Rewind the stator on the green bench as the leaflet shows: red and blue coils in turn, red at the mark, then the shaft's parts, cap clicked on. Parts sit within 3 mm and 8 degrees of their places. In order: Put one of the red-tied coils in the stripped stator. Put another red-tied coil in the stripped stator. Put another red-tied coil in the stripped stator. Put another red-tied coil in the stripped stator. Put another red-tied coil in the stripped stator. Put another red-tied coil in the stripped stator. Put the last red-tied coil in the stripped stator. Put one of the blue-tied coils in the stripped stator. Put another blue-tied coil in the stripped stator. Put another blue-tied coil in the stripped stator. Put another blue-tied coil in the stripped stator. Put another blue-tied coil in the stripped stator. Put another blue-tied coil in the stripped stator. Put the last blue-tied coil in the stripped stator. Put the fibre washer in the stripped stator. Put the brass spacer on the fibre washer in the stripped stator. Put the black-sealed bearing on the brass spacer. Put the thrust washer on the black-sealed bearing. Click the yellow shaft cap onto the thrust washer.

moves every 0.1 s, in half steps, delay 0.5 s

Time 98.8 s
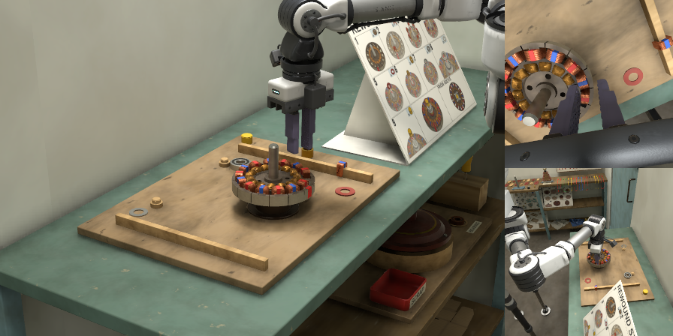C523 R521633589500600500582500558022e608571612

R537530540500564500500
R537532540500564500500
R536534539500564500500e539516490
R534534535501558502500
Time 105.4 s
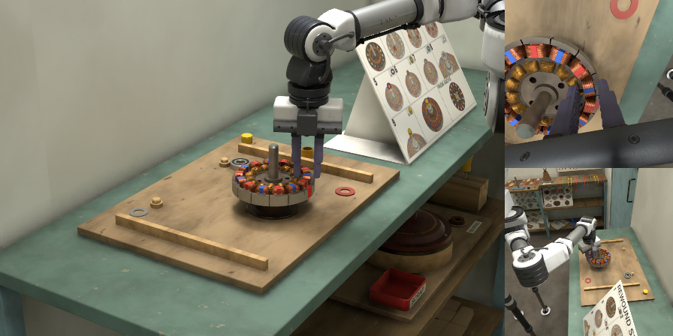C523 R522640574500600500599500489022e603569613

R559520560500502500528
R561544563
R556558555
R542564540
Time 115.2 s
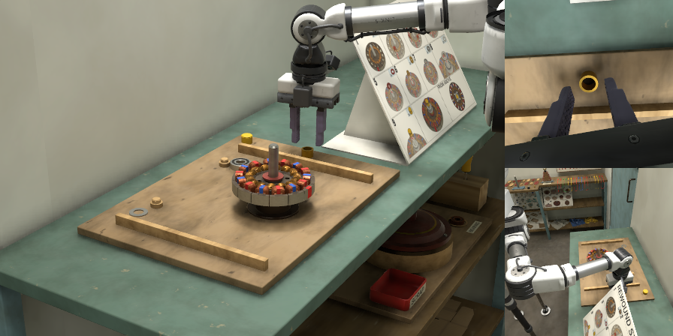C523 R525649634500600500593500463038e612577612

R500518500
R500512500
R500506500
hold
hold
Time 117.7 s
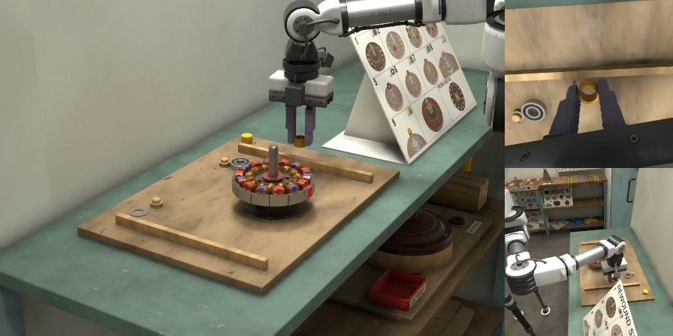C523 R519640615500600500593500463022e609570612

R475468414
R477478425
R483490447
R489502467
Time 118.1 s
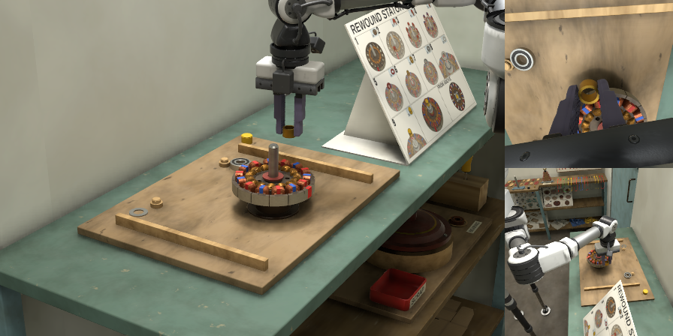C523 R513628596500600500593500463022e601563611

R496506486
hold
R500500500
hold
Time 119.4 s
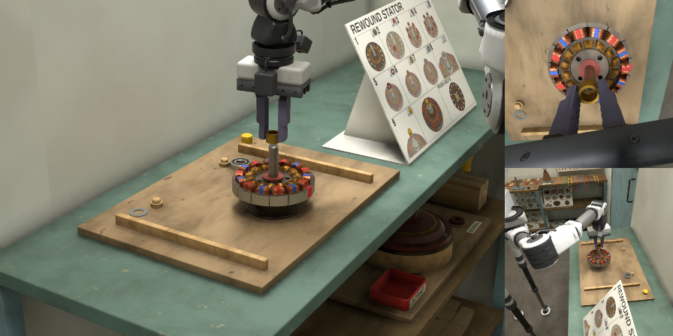C523 R508625576500600500593500463022e591560611

R498540501
R498538501
R498528501
R498518501
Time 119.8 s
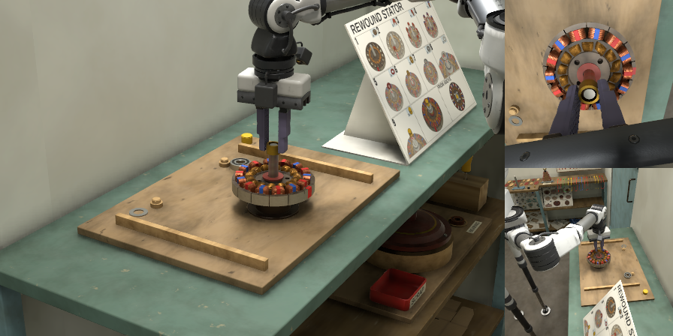C523 R508631576500600500593500463022e591562612

hold
R498504501
hold
hold
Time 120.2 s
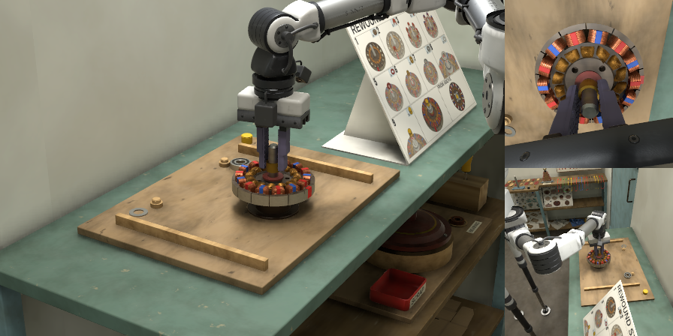C523 R508638576500600499593500463022e590566612

hold
R498500501503500501510
R498500501501500502508
hold
hold
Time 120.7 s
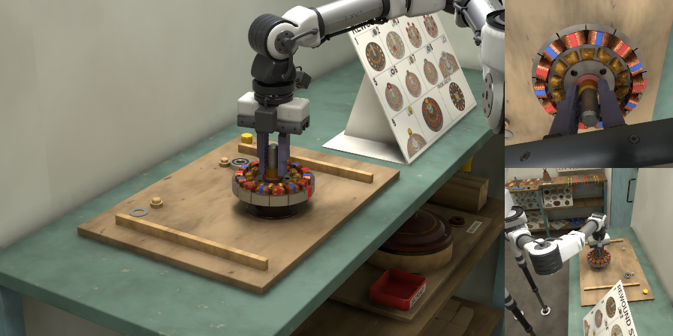C523 R508639576500600499593500463022e589566613

R500498500
hold
hold
hold
R500476500e501494497
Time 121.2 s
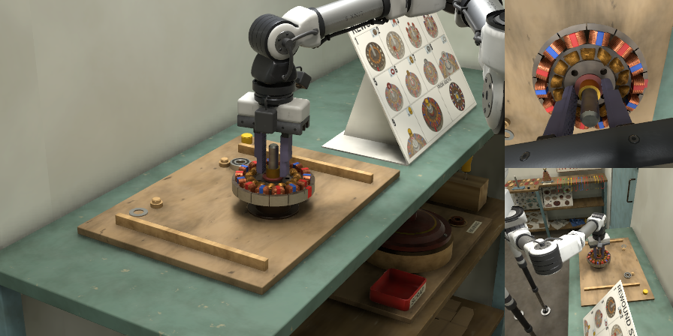C523 R508640576500600500593500463030e590566613

R500448500e503480493
R502428499e509470492
R501428502500502500500e508466490
R498440508500506500500e505476492
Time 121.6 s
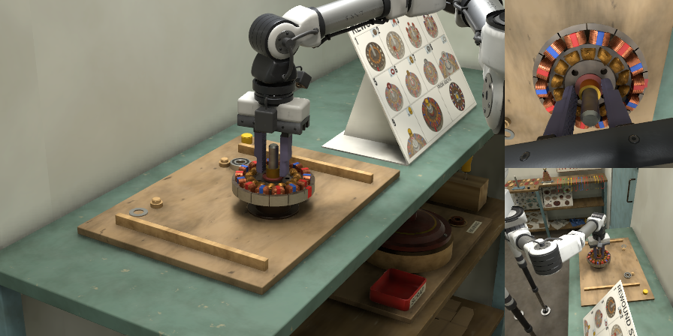C523 R508639576499600500593500463030e590566613

R493458519499514498500
R488482538499528498500
R481502557500542500500
R476522574500554500500
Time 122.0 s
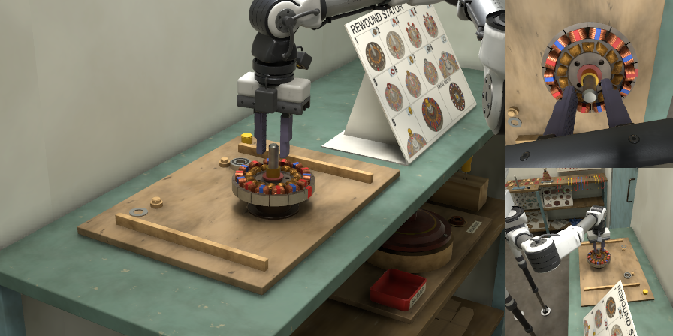C523 R508627576499600500593501463030e591561611

R471536582500562500523
R470550587500564500500
R470560587500564500500
R471566589501564502500
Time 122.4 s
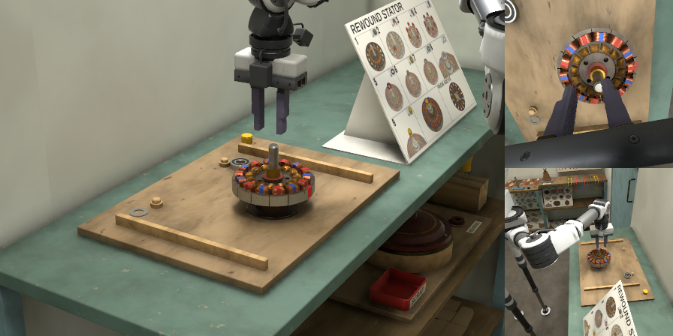C523 R505622583500600500585500447030e592559611

R470568587503564501500
R473566581503560501500
R476562567500550500500
R483552548501536502500
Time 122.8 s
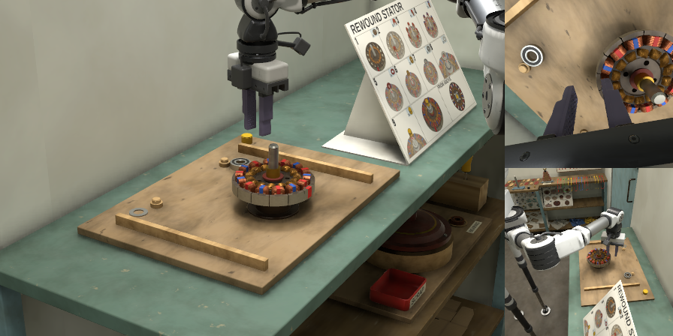C523 R500631600500600499554499416040e589563612

R489542531501524502500
R495524515
hold
hold
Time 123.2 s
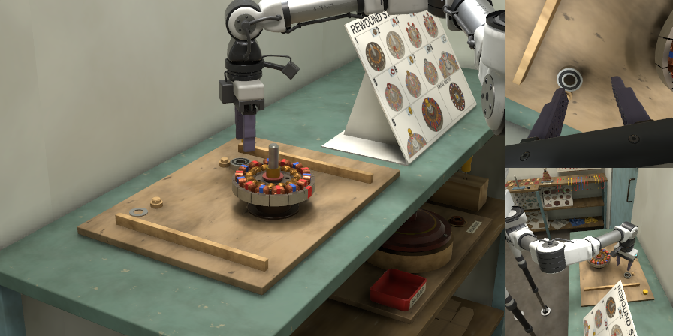C523 R494644616500600499516499401053e583570613

R500500500
hold
R500504500
R500512500
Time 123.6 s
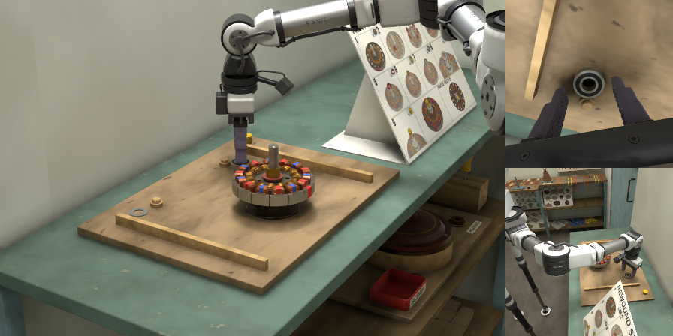C523 R493650620500600500505500400053e581573613

R502518499
R500522500
R500518500
R500516500
R500510500
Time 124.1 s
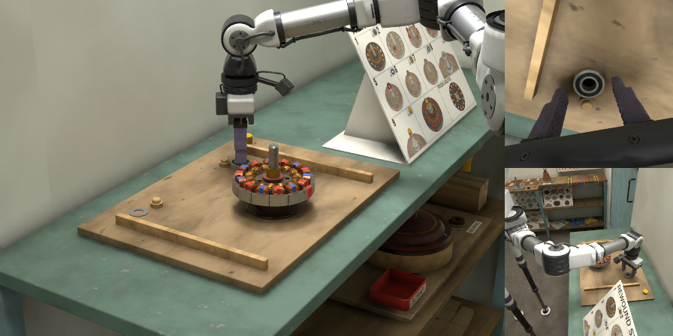C523 R493651620499600500506500400053e581573613

hold
hold
R500500500500500500460
R500500500500500500460
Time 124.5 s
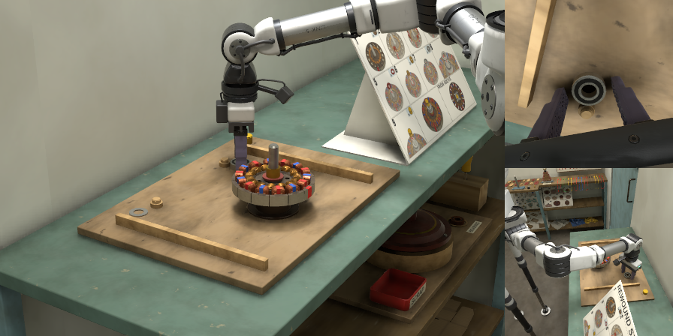C523 R493655620500600500506500400053e581575613

R500500500500500500460
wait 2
R500500500500500500460
R500500500500500500490
R500500500500500500490
R500500500500500500490
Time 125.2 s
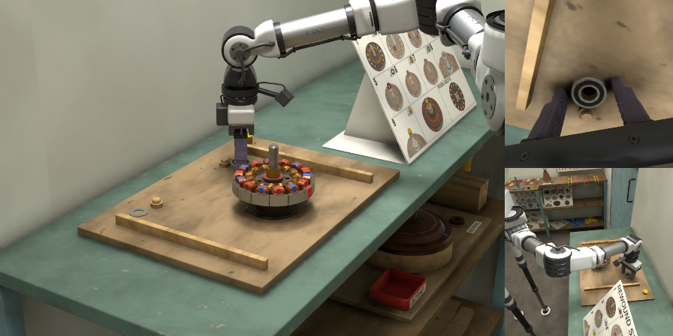C523 R493655620500600500506500400049e581575614

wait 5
R500478500
R501454497
R503432489
R508424476
R515420453
R525422430
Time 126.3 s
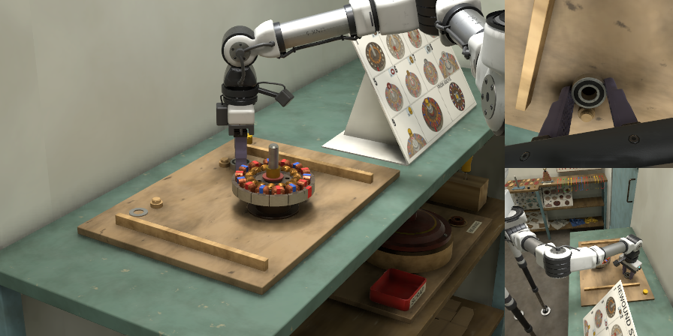C523 R493654620500600500506500400038e581575613

R531432410
R536444399
R537452394499500498500e524486497
R537456394e519498500
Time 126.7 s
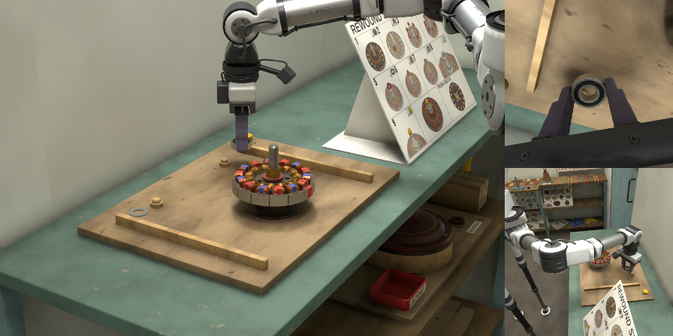C523 R494640615499600500506500400038e584566612

R534466403
R528480416e504498500
R520494438e499516506
R513506461e495526508
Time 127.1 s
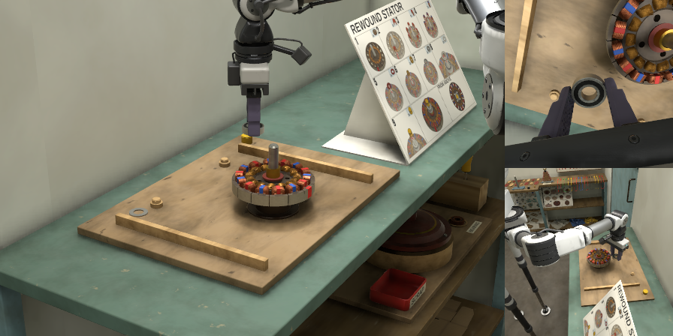C523 R501627596499600501506501400038e590558610

R505506482e496518505
hold
hold
R500500500
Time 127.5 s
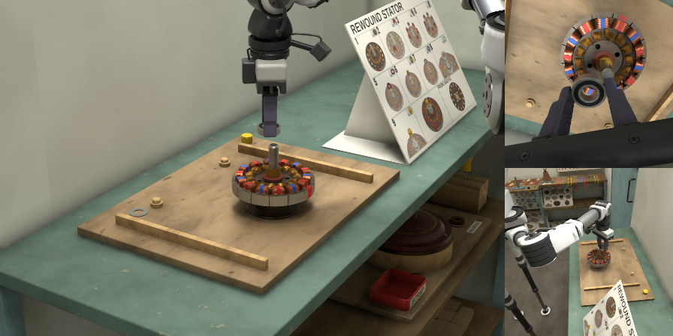C523 R507623579500600500506500400038e592559610

hold
R501502497
R501508494
R501512494
R501516497
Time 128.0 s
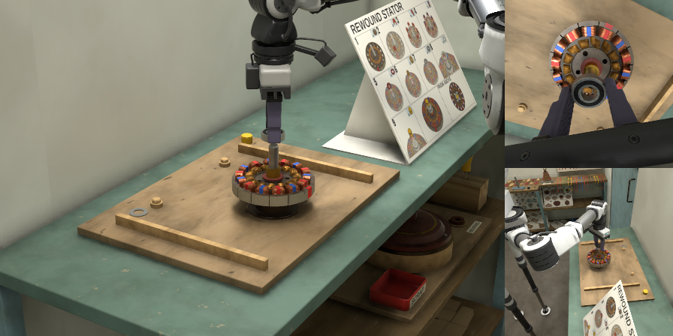C523 R508624577500600500506500400038e591561611

R500522500
R500530500
R500536500
R500540500
R500534500
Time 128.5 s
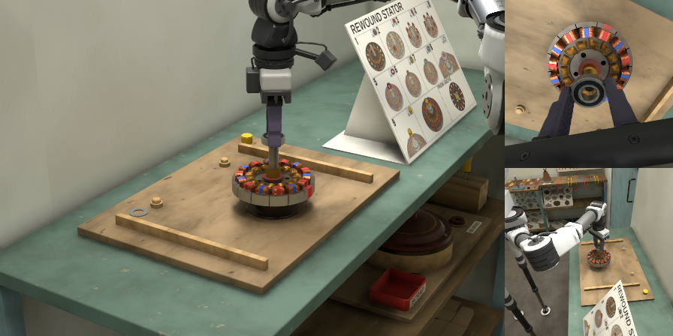C523 R508626576500600500506500400038e591562611

R500524500
R500512500
hold
hold
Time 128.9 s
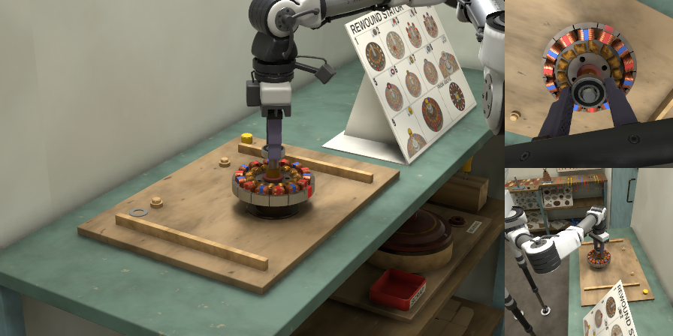C523 R508632576500600500506500400038e590565612

hold
R500500500500500500510
R500500500500500500508
hold
